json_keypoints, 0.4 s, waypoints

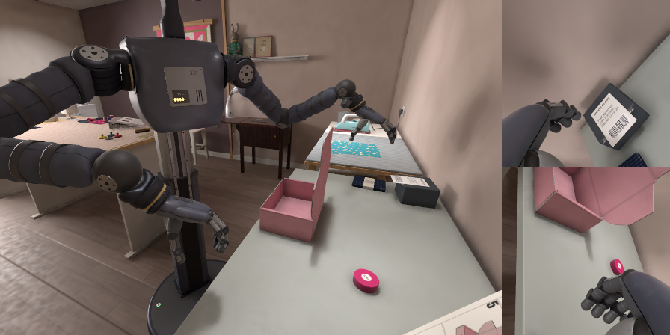R 480 -149 983, 23 0 -97, 14 99 3, 60, tips 14 9 124, 21 84 125, 4 84 125, -13 84 121, -28 87 109. L 417 606 1078, -1 18 -98, -91 -41 -6, 96, tips 15 23 117, 21 -117 118, 4 -118 119, -12 -118 114, -28 -112 97. Base. Camera 853 -278 1316, -76 54 -37, 58 81 -1
{"right": {"points": [451.9, -148.9, 1099.2, 474.5, -188.2, 981.2, 485.6, -109.3, 983.9], "thumb": [14.5, 9.2, 124.4], "index": [20.8, 83.8, 125.2], "middle": [3.7, 84.1, 125.3], "ring": [-12.7, 84.5, 121.5], "little": [-28.0, 87.1, 108.9]}, "left": {"points": [418.3, 585.1, 1195.8, 364.3, 582.6, 1074.0, 469.9, 629.9, 1081.4], "thumb": [15.2, 23.0, 117.3], "index": [21.1, -116.9, 117.9], "middle": [3.9, -117.5, 118.6], "ring": [-12.5, -117.7, 114.5], "little": [-27.9, -111.9, 96.8]}, "base": [0.0, 0.0, 0.000]}

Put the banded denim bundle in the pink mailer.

{"right": {"points": [451.8, -148.8, 1099.1, 474.6, -188.2, 981.1, 485.6, -109.2, 983.9], "thumb": [14.5, 9.3, 124.4], "index": [20.7, 84.4, 125.8], "ring": [-12.7, 84.7, 121.2], "little": [-27.9, 86.3, 109.7]}, "left": {"points": [424.5, 610.9, 1181.5, 373.3, 587.5, 1060.7, 454.6, 670.2, 1066.0], "thumb": [15.3, 23.4, 117.1], "index": [21.0, -117.1, 117.8], "middle": [4.2, -117.5, 118.7], "ring": [-12.5, -117.5, 114.6], "little": [-28.4, -115.0, 94.0]}}
